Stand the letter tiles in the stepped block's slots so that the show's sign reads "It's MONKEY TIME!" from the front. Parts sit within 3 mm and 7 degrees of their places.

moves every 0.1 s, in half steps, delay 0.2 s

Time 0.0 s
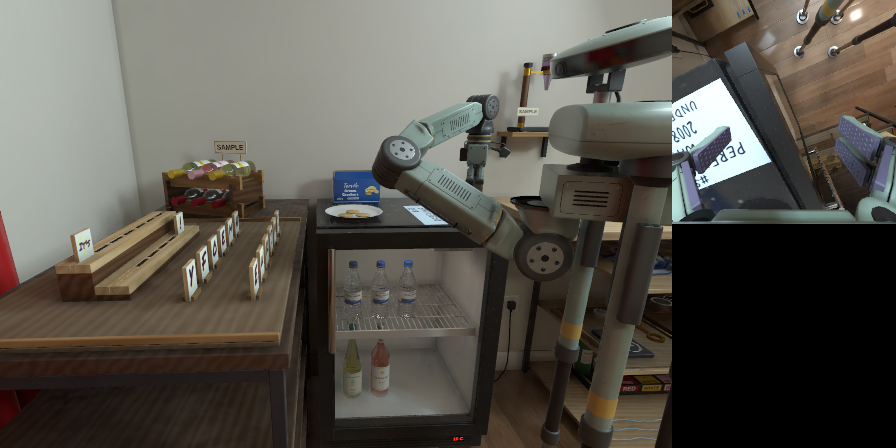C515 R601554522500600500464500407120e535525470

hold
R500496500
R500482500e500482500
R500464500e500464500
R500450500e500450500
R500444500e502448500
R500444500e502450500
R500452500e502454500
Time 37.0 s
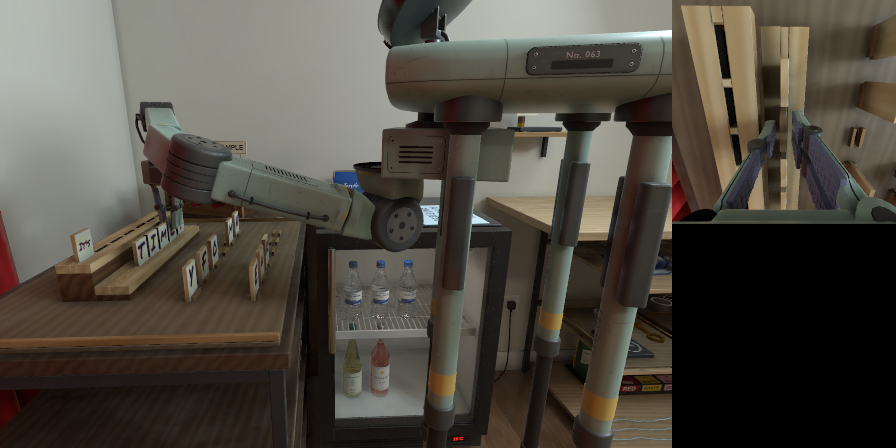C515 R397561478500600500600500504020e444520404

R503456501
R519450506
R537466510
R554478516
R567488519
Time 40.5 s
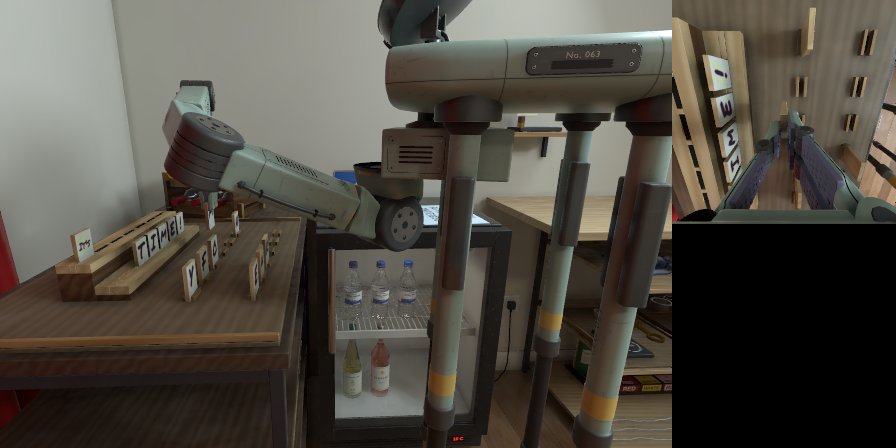C515 R421548475500600500600500504007e452513393

R431478410
R427484407
R426492408
R426500408e509498488
R427508412e511490492
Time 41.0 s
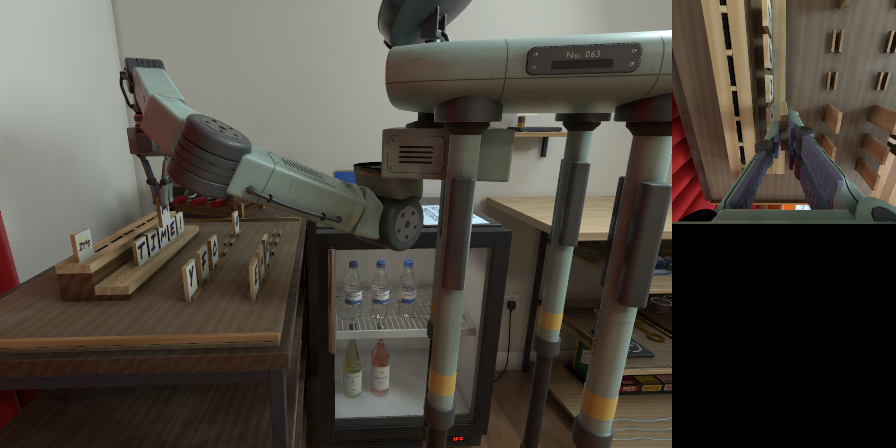C515 R403541452500600501600500504007e455514386

R432512416e505492497
R443514433
R466516462
R486514487
hold
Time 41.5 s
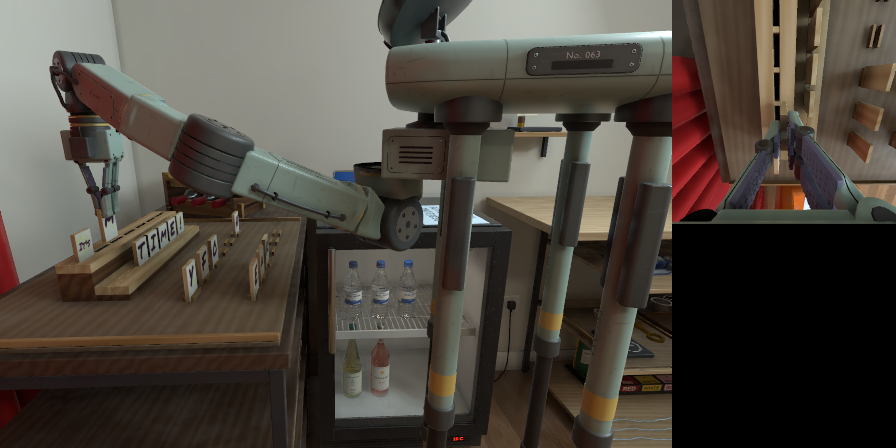C515 R385543429500600500600500504007e456515384

R501502502
hold
hold
R501506502
R501512502
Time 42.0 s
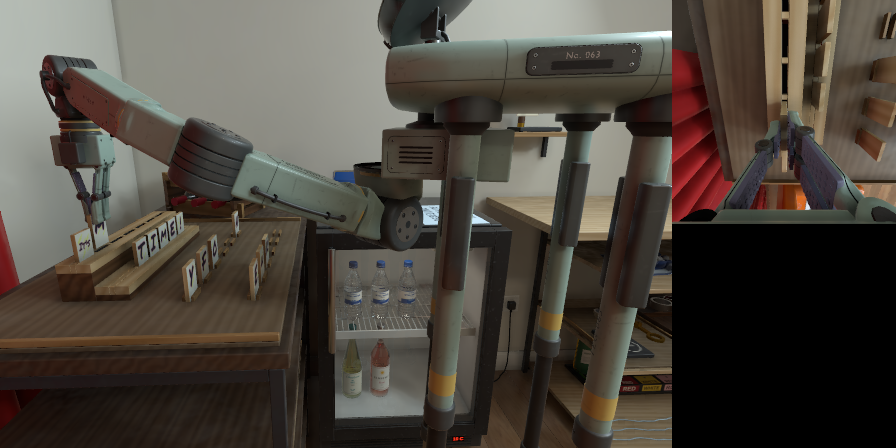C515 R384544428500600500600500504007e457515384

R501520502
R500524500
R500522500
R500516500
R500508500
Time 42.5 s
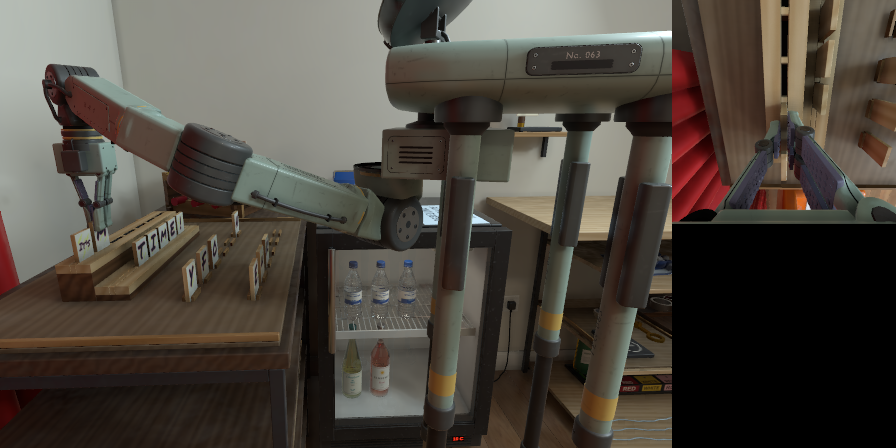C515 R384549429500600500600500504007e457517383

hold
hold
R500502500500500500513
hold
hold
hold
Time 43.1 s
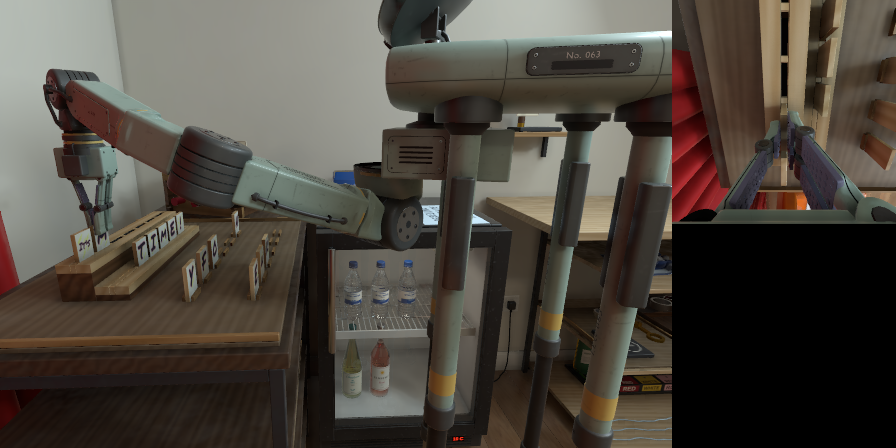C515 R384550429500600500600500504007e457518382

hold
hold
hold
hold
hold
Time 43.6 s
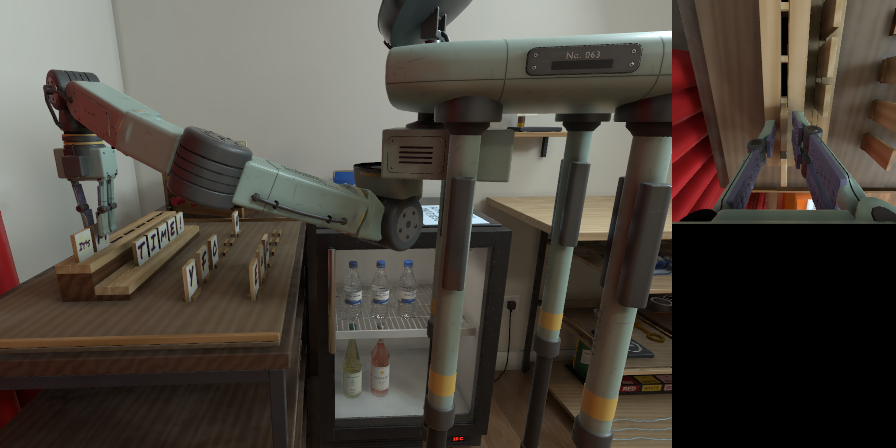C515 R384550428500600500600500504020e457518382

hold
hold
hold
R500476500
R503456501
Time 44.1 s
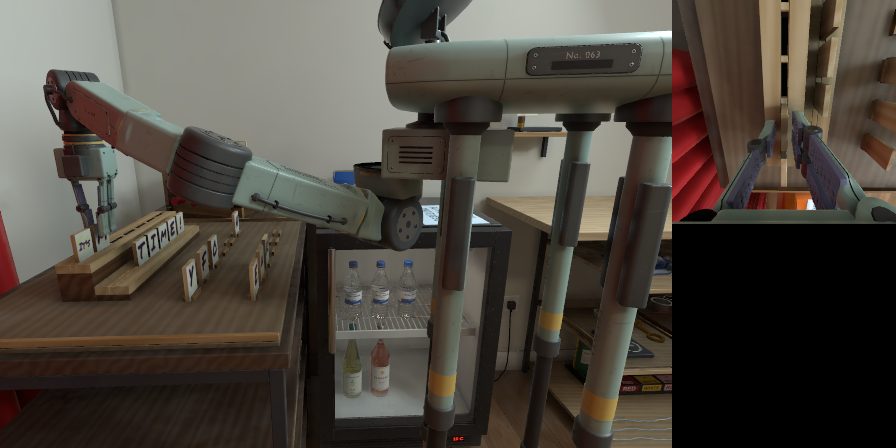C515 R384550429500600500600500504020e457518382

R519454510
R539470518
R559488525
R575500530
R586512538
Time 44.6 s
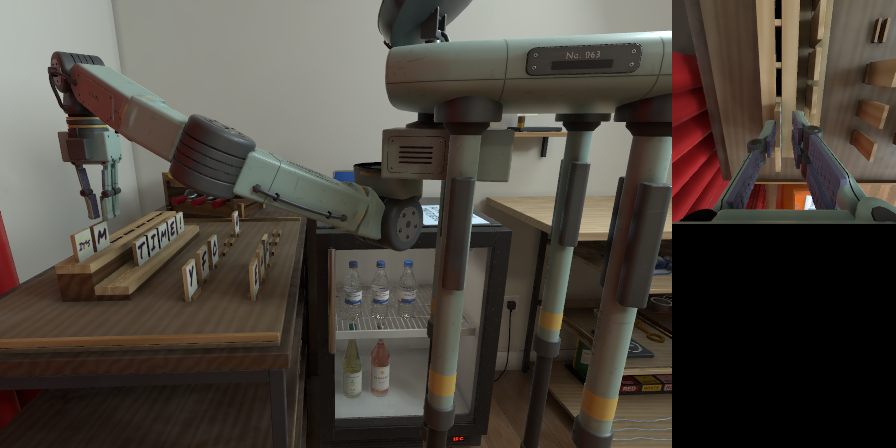C515 R388542430499600500600501504020e458514383

R595522542
R600528542
R599532540
R596534539
R589534538
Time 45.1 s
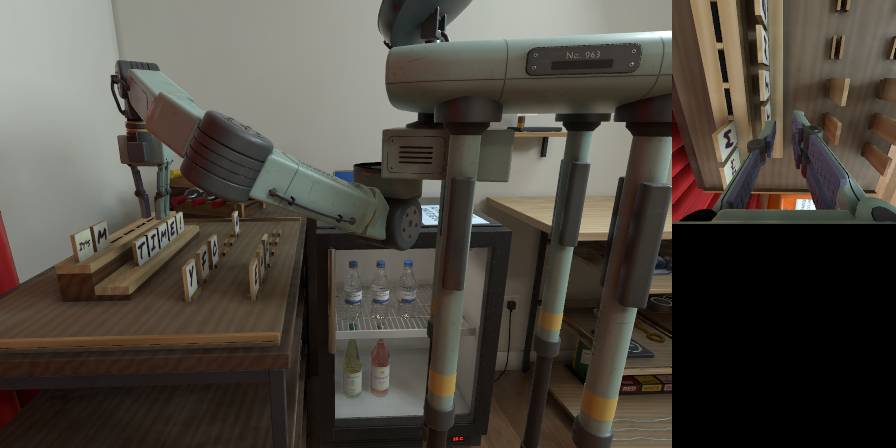C515 R410545440499600499600501504020e466513374

R576532532
R557528526
R533520514
R513514507
hold
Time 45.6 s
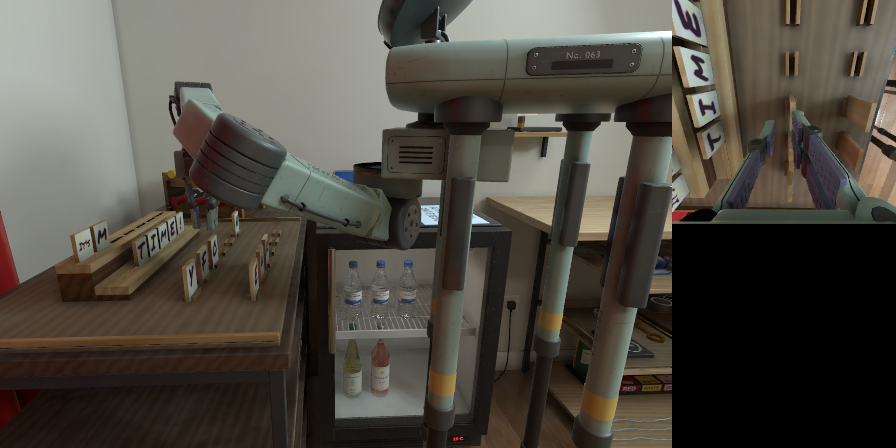C515 R431554448499600499600501504020e470514370

hold
hold
R501516497
R501532497502500499500
R499538498
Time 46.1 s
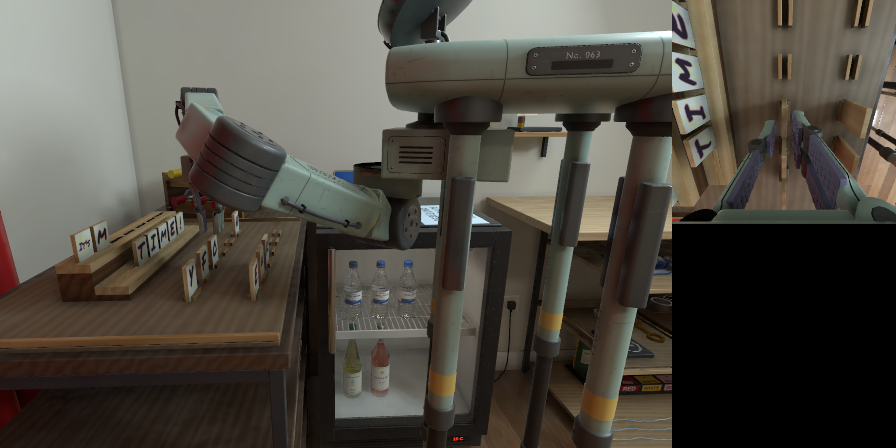C515 R432555449500600500600500504020e470516369

R500532500500500500480
R501522502
R500512500
R500504500
hold
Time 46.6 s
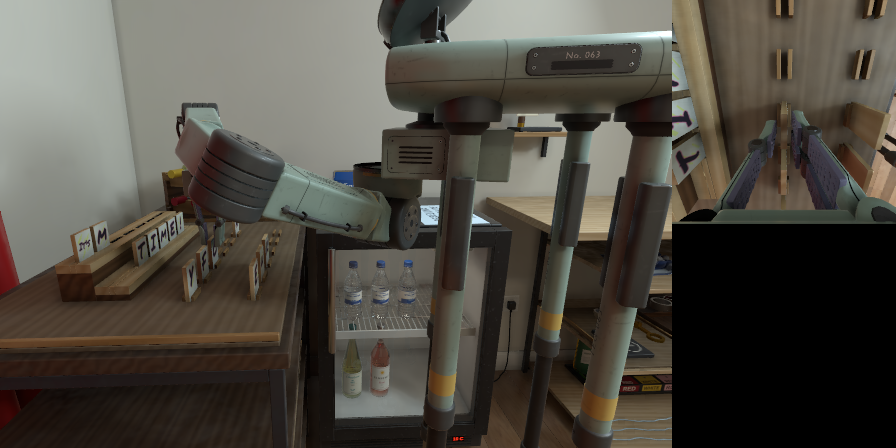C515 R432563449500600500600500504016e469519368

hold
hold
hold
hold
R500478500
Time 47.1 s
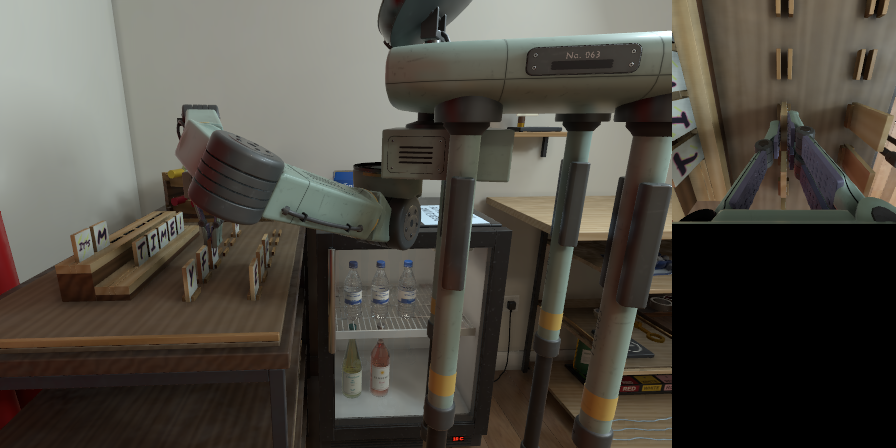C515 R432563449500600500600500504007e469519368

R495454498
R470434496
R443434492
R419436489
R405442488500500500500
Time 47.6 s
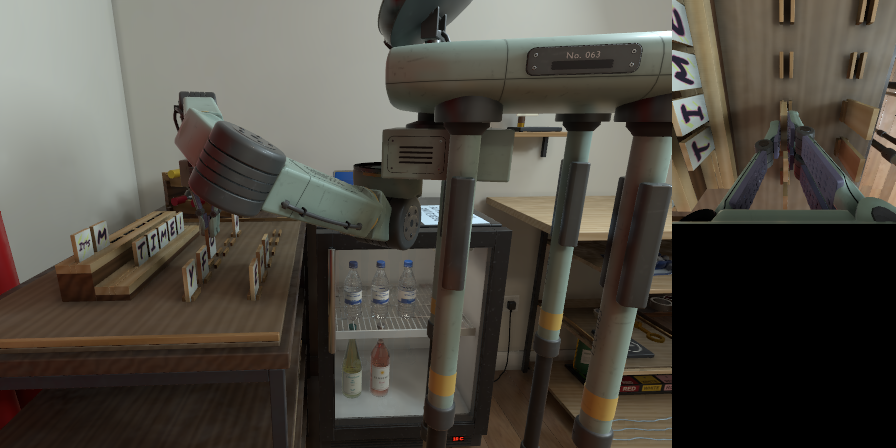C515 R429554448500600500600500504007e468515371

R395452486
R388464486
R386480487
R388494486
R399510486
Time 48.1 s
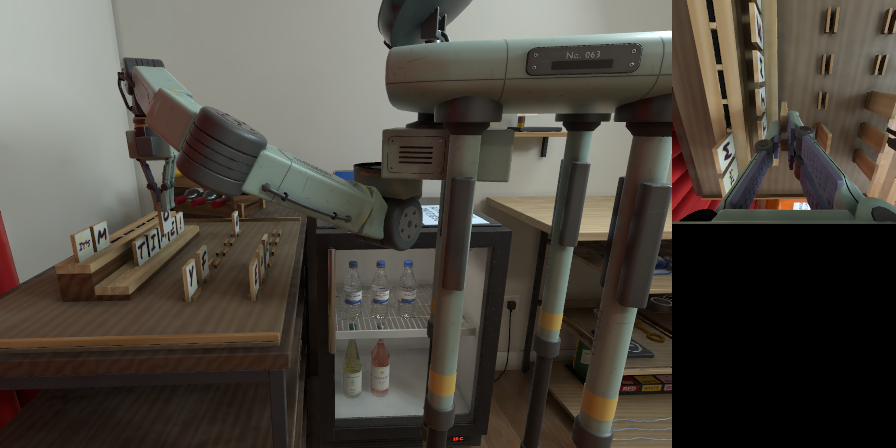C515 R406542445501600501600499504007e461512380

R418520487
R451520493
R480516497
hold
R500504500
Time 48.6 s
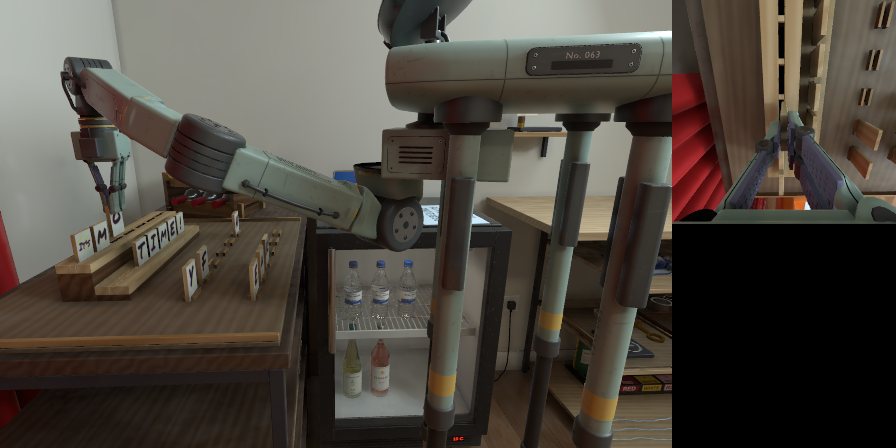C515 R384544442501600501600499504007e452514392

hold
hold
R501506502
R500512504
R499522503
R501526502
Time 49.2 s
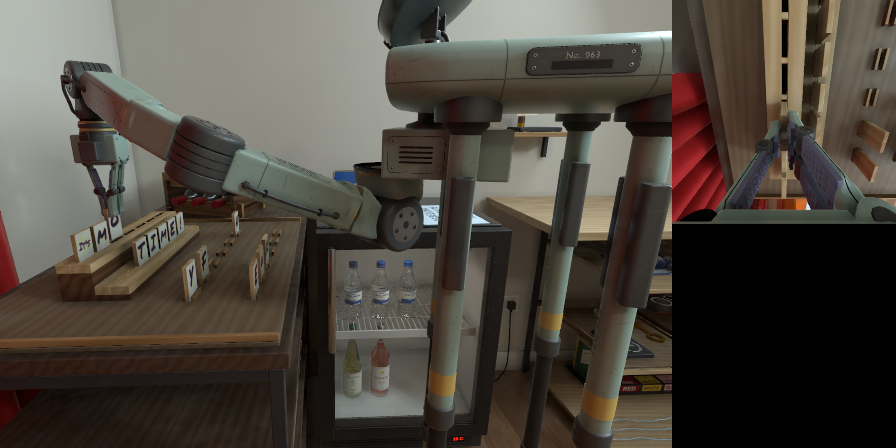C515 R384545442500600500600500504007e452514391

R500526500
R498518501
hold
hold
R500504500500500500513
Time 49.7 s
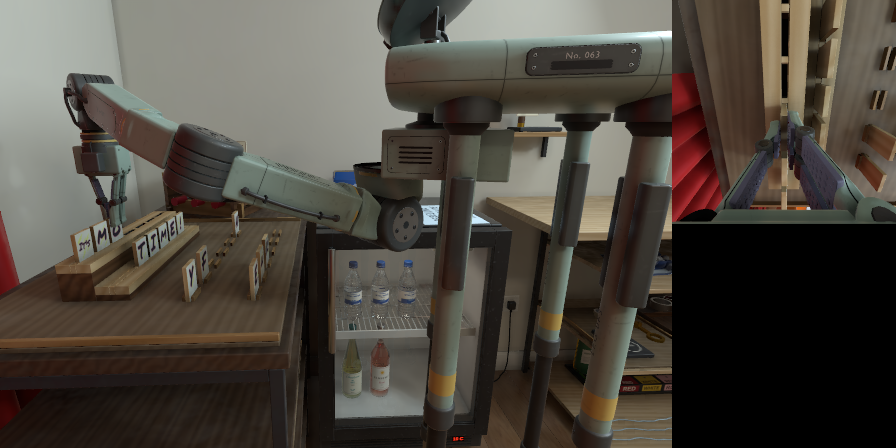C515 R384550443500600500600500504007e452517390

hold
R500502500
hold
hold
hold
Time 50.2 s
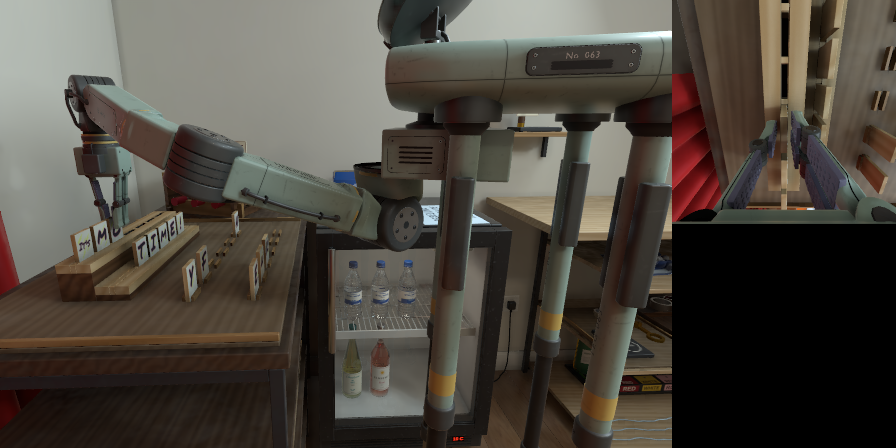C515 R384550443500600500600500504020e452517390

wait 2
R500476500
R504456503
R513452520
R526466540
R540482562
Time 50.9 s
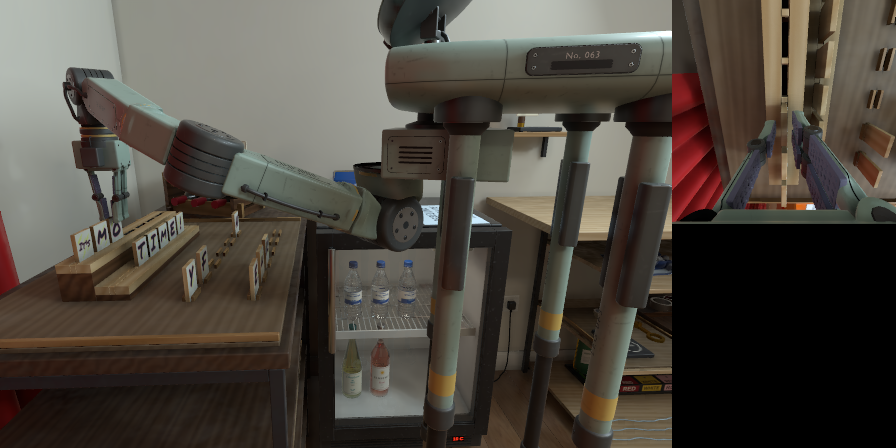C515 R384546443500600500600500504020e452515391

R552492574
R560500586
R566508592
R568514597
R569518594
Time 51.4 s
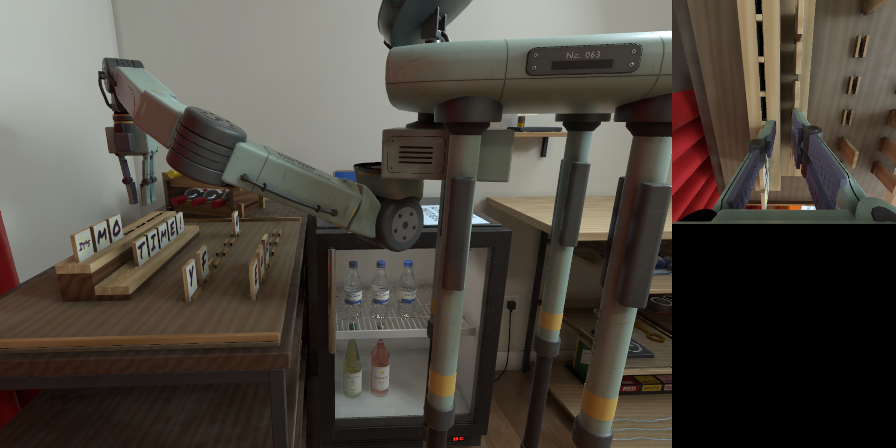C515 R394541458499600500600501504020e452511395

R565520592
R565524590
R565526592
R567528591
R564526588
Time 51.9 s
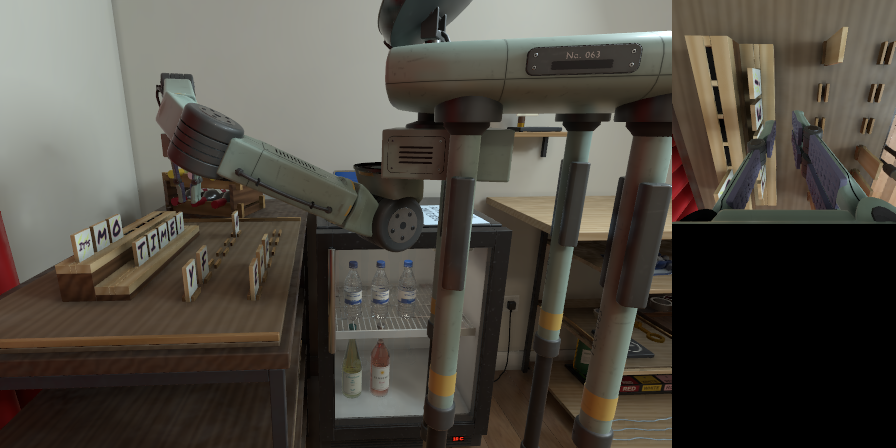C515 R412546482499600500600501504020e449510404

R559526580
R550526568
R538522554
R522516532
R508512511
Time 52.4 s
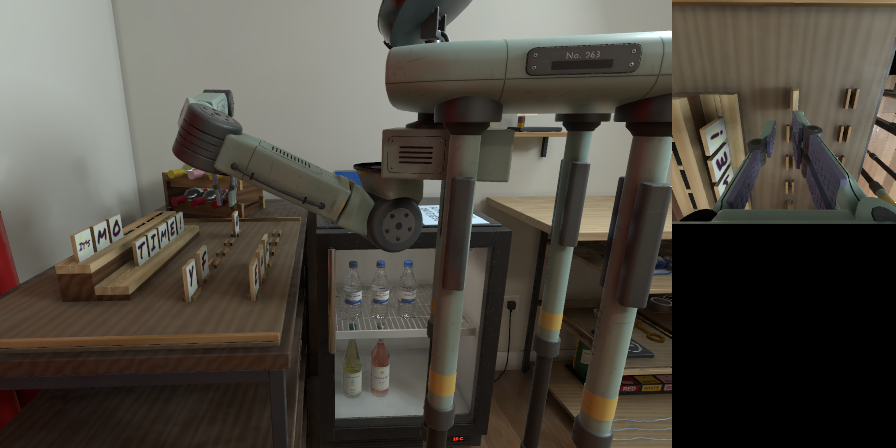C515 R428553505500600500600500504020e445509418

hold
R499502498
hold
hold
R499516498
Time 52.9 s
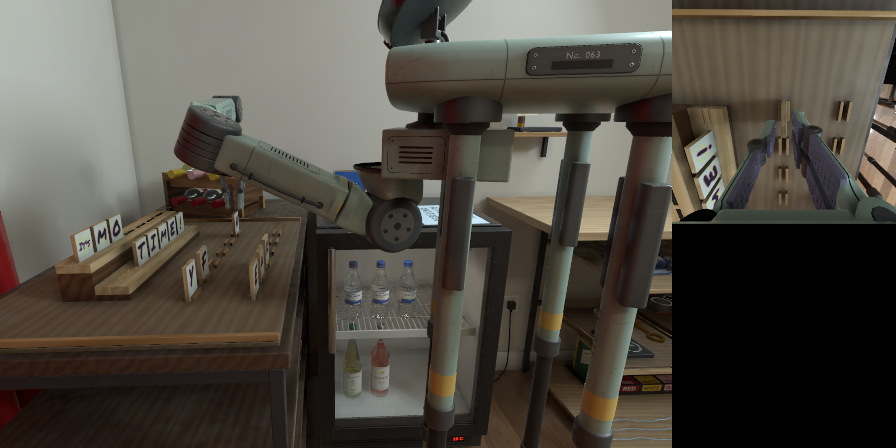C515 R430555507500600500600500504020e445510419

R498532496
R498536496
R499530498500500500480
R500522500
R500512500
R500504500
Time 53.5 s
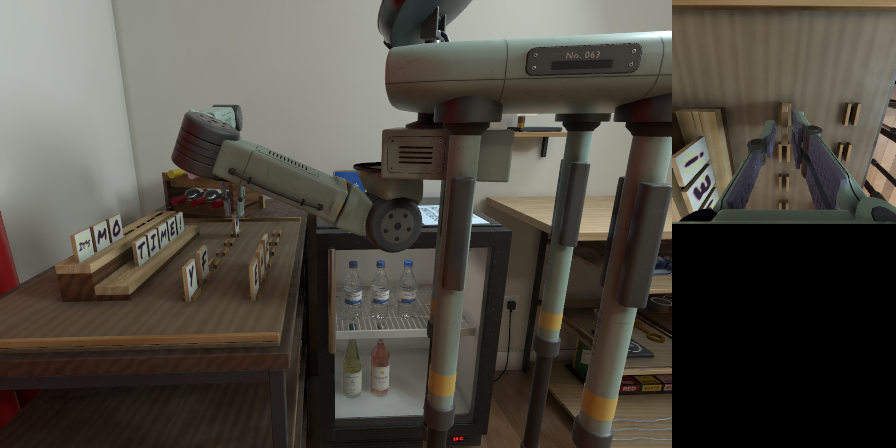C515 R430562507500600500600500504019e443512418

hold
hold
R500478500
R498454496
R483440482
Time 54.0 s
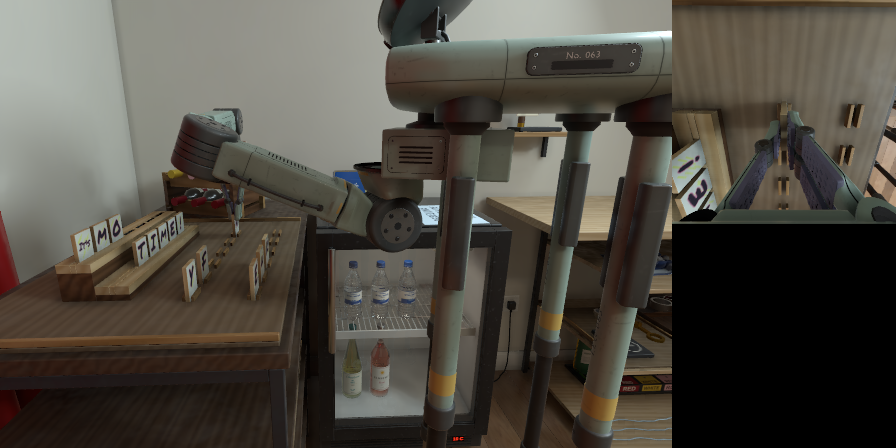C515 R430563507500600500600500504007e443513418

R466446462
R447450444
R436452432
R430456424
R427464419
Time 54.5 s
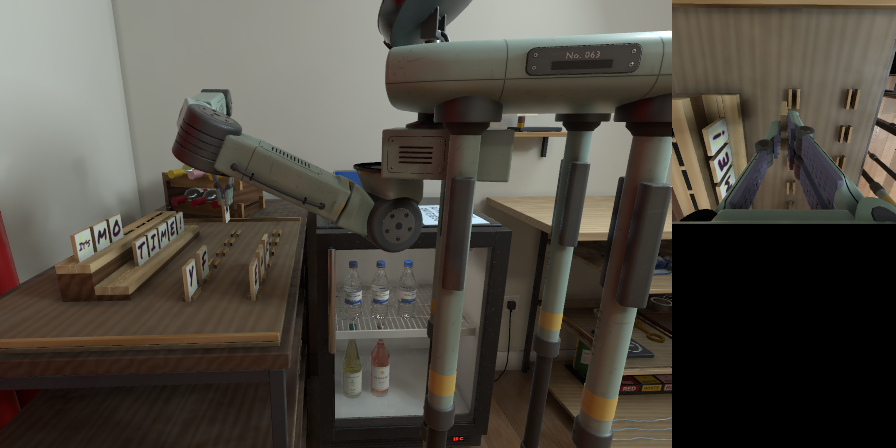C515 R424551500500600500600500504007e446509414

R423472416
R423476416
R420484416
R422492415
R424502418
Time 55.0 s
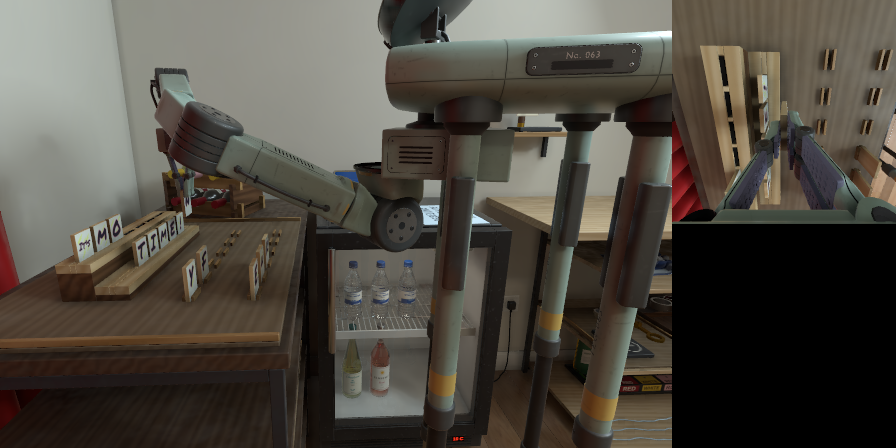C515 R405542480500600501600500504007e448509406

R429508423
R440514435
R452516449
R471514472
R488512491
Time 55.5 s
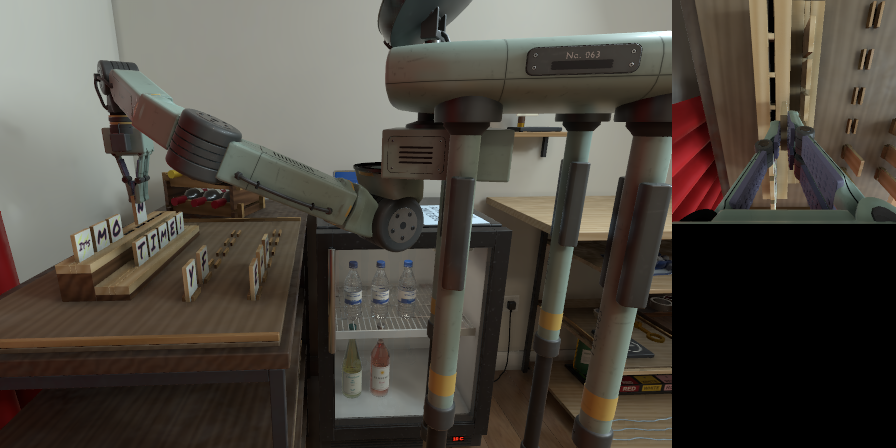C515 R387542460501600501600499504007e448512402

hold
hold
hold
R503506501
R503512501
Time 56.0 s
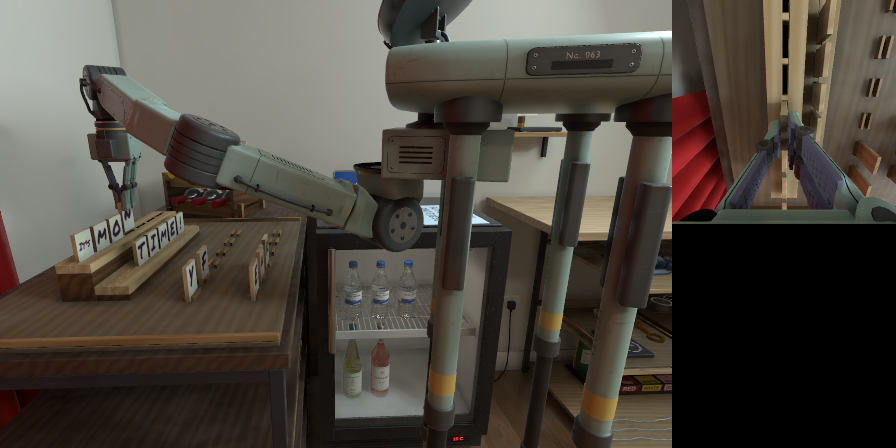C515 R383544456500600500600500504007e448513401

R503520501
R500524500
R500524500
R500518500
hold
